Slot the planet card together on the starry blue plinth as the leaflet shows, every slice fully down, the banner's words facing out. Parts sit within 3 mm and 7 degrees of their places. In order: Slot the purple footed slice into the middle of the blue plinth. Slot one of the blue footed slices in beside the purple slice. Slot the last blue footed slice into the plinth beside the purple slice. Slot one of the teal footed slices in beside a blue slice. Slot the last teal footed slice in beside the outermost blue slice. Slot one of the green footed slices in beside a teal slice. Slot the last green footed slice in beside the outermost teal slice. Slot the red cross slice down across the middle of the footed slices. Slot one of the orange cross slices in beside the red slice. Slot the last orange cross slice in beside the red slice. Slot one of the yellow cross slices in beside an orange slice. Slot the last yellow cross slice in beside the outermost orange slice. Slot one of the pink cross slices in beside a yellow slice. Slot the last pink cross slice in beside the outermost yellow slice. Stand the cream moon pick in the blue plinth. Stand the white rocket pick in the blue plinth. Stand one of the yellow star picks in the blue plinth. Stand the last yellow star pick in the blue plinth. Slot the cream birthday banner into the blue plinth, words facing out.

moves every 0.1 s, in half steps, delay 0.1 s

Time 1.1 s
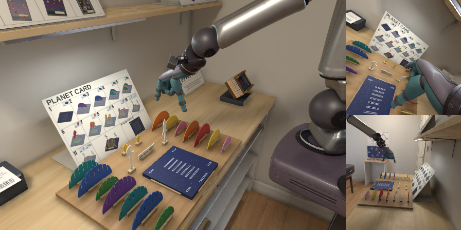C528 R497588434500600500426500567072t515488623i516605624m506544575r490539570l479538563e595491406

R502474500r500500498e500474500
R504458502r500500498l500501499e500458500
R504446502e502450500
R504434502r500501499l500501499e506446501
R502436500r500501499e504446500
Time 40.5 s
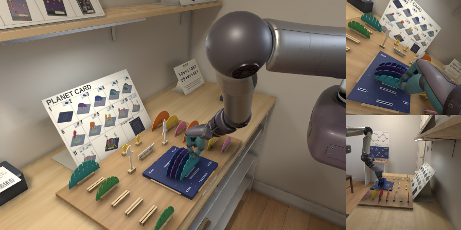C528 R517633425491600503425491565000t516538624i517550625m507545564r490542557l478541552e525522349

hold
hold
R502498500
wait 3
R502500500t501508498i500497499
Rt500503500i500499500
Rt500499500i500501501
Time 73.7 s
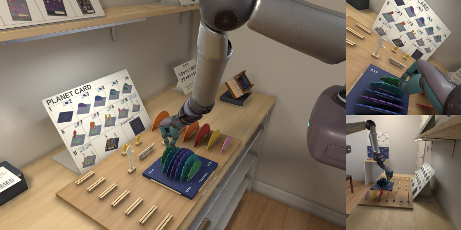C528 R497632438499600501423498564000t515538624i517551625m507545564r490542557l478541552e523509373

hold
hold
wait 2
R502502500500502500500
R502506500498502500500
R502510498
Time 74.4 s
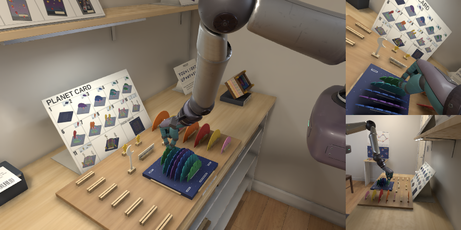C528 R497633438499600501423499564000t515538624i517551625m507545564r490542557l478541552e523509373

R504510500
R504510500
R504510500
R502510500
R502508500
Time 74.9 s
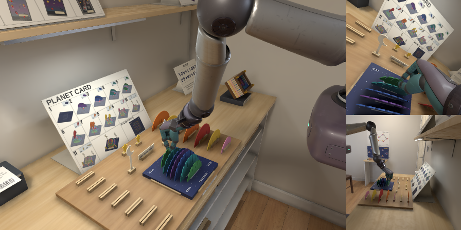C528 R497636438499600500423499564000t515538624i517551625m507545564r490542557l478541552e523511373

R502506500
hold
hold
hold
Rt500505498i501495498
R502500500t500502499i500498499
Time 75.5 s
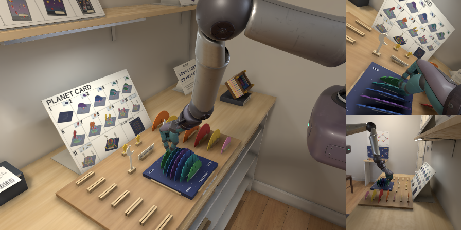C528 R497636438499600500423499564000t515538624i517551625m507545564r490542557l478541552e522512373

Rt500499500i500501500
R502496502t500497500i499503500
R500486502t500495500i499505500
R500476504t500489500i498514500m500499504r500499504l500499503
R502466502t500491500i498511500m500500504l500499504
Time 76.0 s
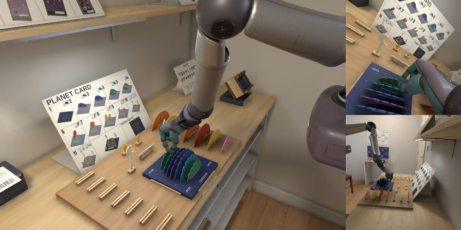C528 R496636438499600500423499564001t515534624i516555625m507545564r490542557l478541552e522512373

R504456502t500496500i499508500m500500504l500499503
R511446511500500502500i500502500r500500502l500500502
R524440525m499500502r500500502l500500502
R548438555502500502500t500501500m499500502r500500502e518452540
R574442582504500504500m500500502r500500502l501500502
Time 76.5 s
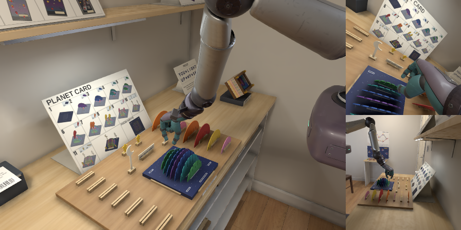C528 R498626440498600501423498564011t515528624i515565625m506544570r490541562l478540557e525503376

R595458607504500504500m500500502r500500502
R606476620503500506500m500500502r500500502e511504604
R611500624503498506500m500500502r500500502l500499501e508530615
R612518622505498507500m500500502e508552617
R605534612505500507500e510568616
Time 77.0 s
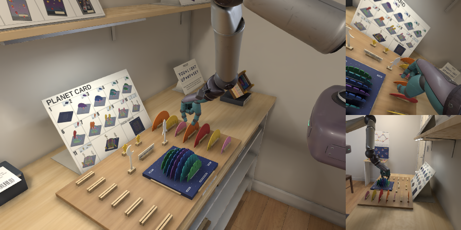C528 R518620463495600503423494564011t515529624i515565625m506544573r490541565l478539559e528499393

R590546598m500500501e513572604
R567548571504500504500
R542544545
R520534520
R509526507
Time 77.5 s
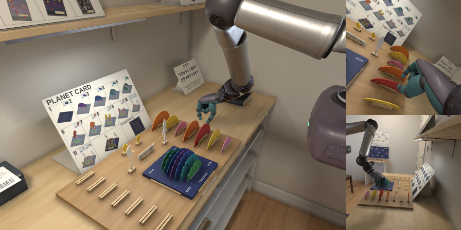C528 R534629481492599506423490563011t515529624i515565625m506544574r490541566l478539559e531515414

hold
R502506500
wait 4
R502500498
R500500498
hold
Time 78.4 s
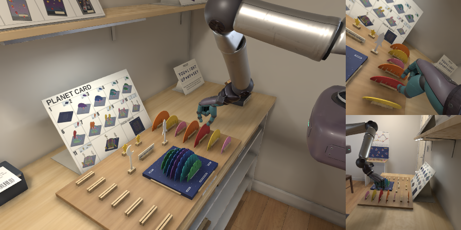C528 R534631481492599506423490563011t515529624i515565625m506544574r490541566l478539559e531517415

hold
hold
R502508500t500504500i500495500
R502516500
R502520500t500504500i500495500
R502516500t500504500i501495500
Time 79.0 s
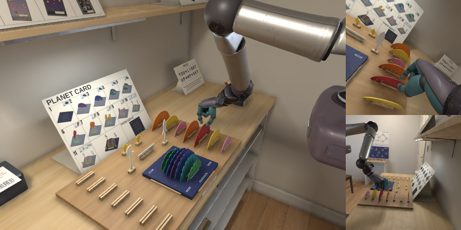C528 R534634481492599506423490563005t515532624i516560625m506544574r490541566l478539559e531518415

Ri501495500
Rt500503500i501495500
Rt500504500i500495500
Rt500504500i500495500
Rt500504500
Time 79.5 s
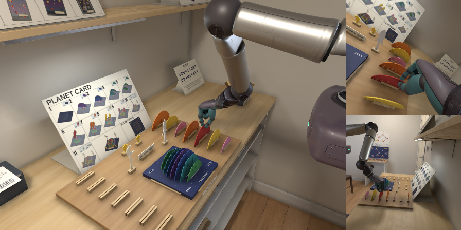C528 R534635481492599506423490563000t515537624i516554626m506544574r490541566l478539559e531519416

Rt500504500
R500496498t500503499i501495498l501500500
R500492498t501506498i502491497m500500497r500500497l501500498
R500488498
R502482498t501507497m500500497r500500497l501500497
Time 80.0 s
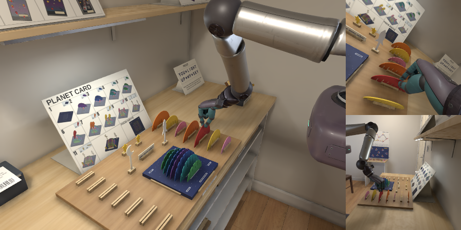C528 R533634481492599506423490563000t515539624i517551626m506544571r490541564l479539558e531518415

R502474498m500500497r500500497
R501464494500496500500m500500497l501500498e499474488
R492452481500484500500m500500497r500500497l500500498e500466484
R484440464500470500500e500456478
R472428443500450500500m500500497r500501497l500501498e503446472
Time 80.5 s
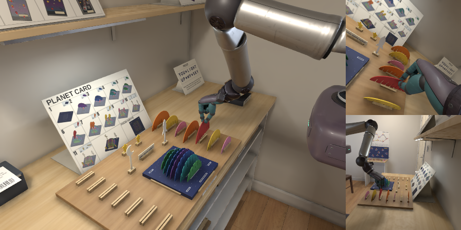C528 R533627479491599506420490560000t515539624i517551626m506544568r490540560l479539555e531514414

R464418426498436500500e504438464
R457414415498424500500e504442460
R455418409498420500500r500501499l500501499
R454430407500418500500
R454440407500418500500
